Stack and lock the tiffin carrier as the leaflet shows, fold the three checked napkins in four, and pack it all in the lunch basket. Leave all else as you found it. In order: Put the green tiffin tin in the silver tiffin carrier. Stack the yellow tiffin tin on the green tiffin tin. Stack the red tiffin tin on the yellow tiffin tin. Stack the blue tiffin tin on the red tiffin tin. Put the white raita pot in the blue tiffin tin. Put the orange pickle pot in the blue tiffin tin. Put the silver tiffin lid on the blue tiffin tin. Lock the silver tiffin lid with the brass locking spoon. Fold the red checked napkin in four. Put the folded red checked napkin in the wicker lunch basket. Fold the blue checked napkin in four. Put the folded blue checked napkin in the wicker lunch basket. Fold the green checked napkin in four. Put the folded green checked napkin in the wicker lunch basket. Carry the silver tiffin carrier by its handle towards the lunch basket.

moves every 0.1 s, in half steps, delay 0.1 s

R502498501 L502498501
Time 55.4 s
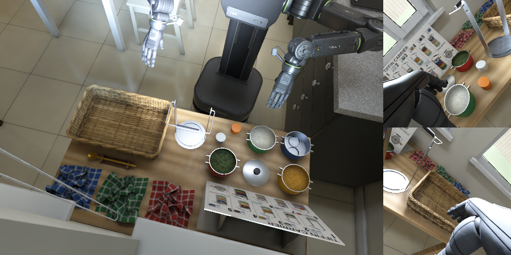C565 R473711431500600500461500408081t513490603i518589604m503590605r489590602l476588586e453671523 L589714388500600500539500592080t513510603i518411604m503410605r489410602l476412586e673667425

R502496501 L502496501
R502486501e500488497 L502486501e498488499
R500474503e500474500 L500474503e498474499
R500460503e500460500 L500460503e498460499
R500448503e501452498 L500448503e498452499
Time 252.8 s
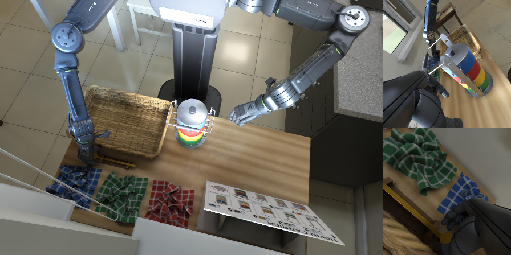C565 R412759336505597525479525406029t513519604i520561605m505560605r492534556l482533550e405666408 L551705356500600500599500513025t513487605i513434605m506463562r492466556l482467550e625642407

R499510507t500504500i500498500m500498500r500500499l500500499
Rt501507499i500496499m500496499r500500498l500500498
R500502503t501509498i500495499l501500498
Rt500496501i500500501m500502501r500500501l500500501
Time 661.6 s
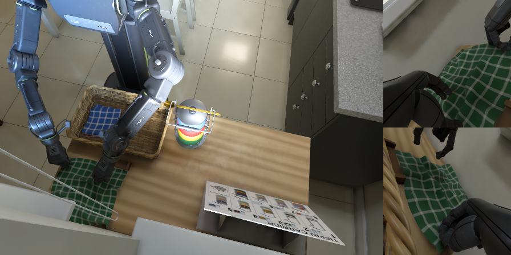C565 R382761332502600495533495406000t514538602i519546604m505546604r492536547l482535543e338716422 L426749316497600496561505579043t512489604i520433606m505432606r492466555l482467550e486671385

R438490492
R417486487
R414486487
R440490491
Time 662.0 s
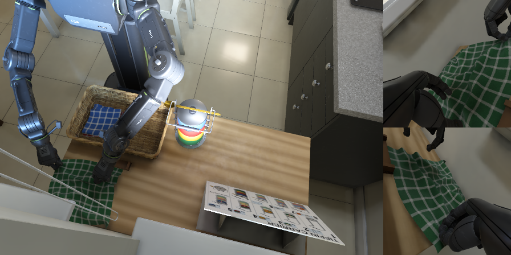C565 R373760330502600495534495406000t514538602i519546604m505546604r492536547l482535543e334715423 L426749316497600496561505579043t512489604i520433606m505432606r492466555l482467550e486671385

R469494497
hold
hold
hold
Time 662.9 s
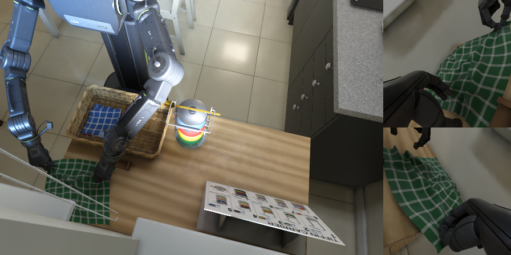C565 R367759329502600495533495406000t514538602i519546604m505546604r492536547l482535543e331713423 L425755319497600496561505579037t513485604i520436605m505435605r492466555l482467550e485674385

L495516512l500500501
Lt500501500l500499500
hold
hold
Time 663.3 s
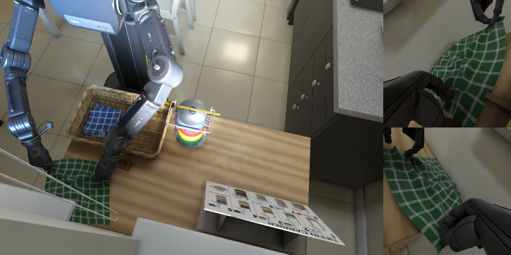C565 R367759329502600495533495406000t514538602i519546604m505546604r492536547l482535543e331714423 L424758320497600496561505579038t512486604i520436606m505435606r492466555l482467550e485676385

hold
Le487490494
hold
hold
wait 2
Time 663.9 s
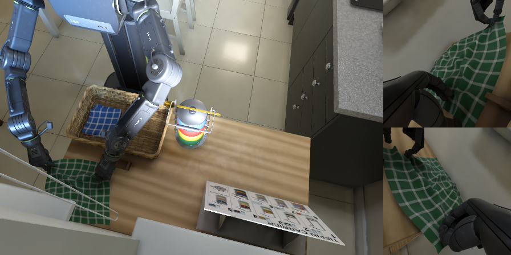C565 R367759329502600495533495406000t514538602i519546604m505546604r492536547l482535543e331713423 L424758320497600496561505579038t512486604i520436606m505435606r492466555l482467550e484674384

L499512504501500498500
L498524506e496530502
L498524506
L499514504
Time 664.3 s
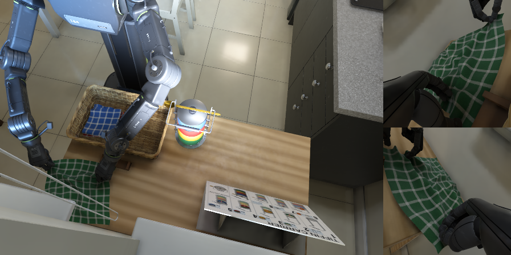C565 R367759329502600495533495406000t514538602i519546604m505546604r492536547l482535543e331713423 L424761320498600497561504579038t512486604i520436606m505435606r492466555l482467550e483676384

L499508504
L499506504500502500500
L500506503
L500506503
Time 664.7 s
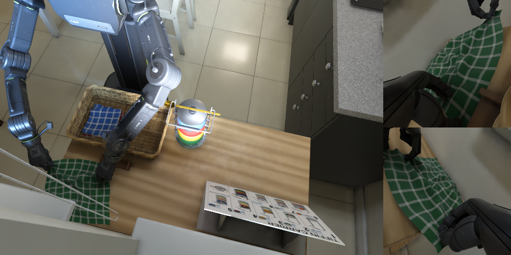C565 R367759329502600495533495406000t514538602i519546604m505546604r492536547l482535543e331714423 L424763321498600497561504579038t512486604i520436606m505435606r492466555l482467550e483678385

L500506503
L499504504
hold
hold
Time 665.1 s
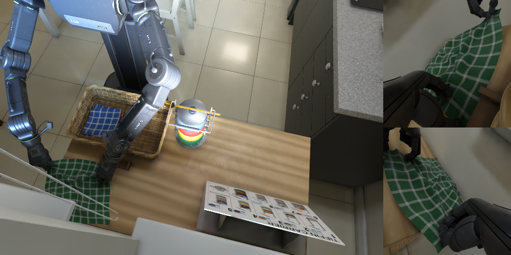C565 R367759329502600495533495406000t514538602i519546604m505546604r492536547l482535543e331714423 L424763320498600497562504579038t512486604i520436606m505435606r492466555l482467550e483679385

hold
Lt501498501i500501500m500502500
Lt501496500i500503499m500503499
Lt501491499i500506499m500505499r500500498l501500498
L502504504t501489498i500506499m500505499
Lm500504499r500500497
Lt501494499i499504500m500504499l500500498
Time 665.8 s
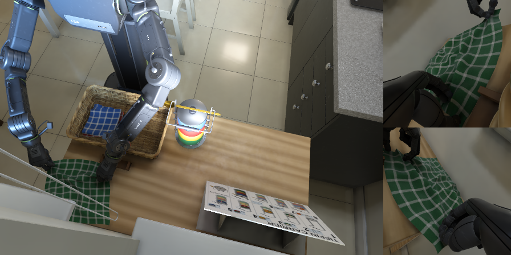C565 R367759329502600495533495406000t514538602i519546604m505546604r492536547l482535543e331714423 L424764321498600497562504579026t513480604i520441605m505440605r492466554l482467549e483679385

L500502506t500496500r500500498
Lt500496500i500503500m500503500r500500498l500500498
L502500507i500503500m500503500r500500498l501500498
Lt500497500i500503500m500503500r500500498
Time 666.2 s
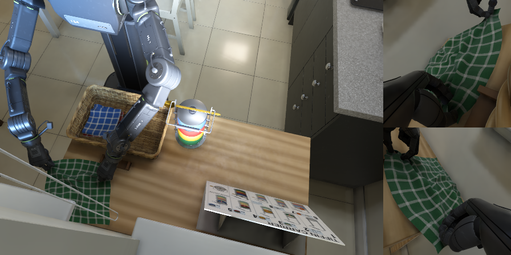C565 R367759329502600495533495406000t514538602i519546604m505546604r492536547l482535543e331714423 L424764321498600497562504579016t513473603i519445605m505444604r492466551l482467547e483679385

L502500507t500497500i500503500m500503500r500500498l500499498
Lt500496500i500503500m500503500r500499498
Lt500497499i500503499
L500500506t500496499i500504499m500503499r500499499l500499499
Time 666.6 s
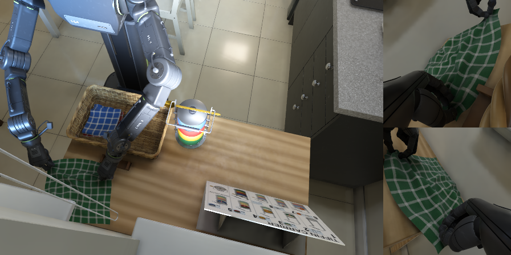C565 R367759329502600495533495406000t514538602i519546604m505546604r492536547l482535543e331714423 L425764321498600497562504579009t513470603i519448605m505448604r492466549l482466544e484679385

L500500506t500499500i500502500m500502500r500499499
L500500506t500502501i500500501m500500501
Lt500503501r500499501l500501501
Lt500503501r500500502l500501502
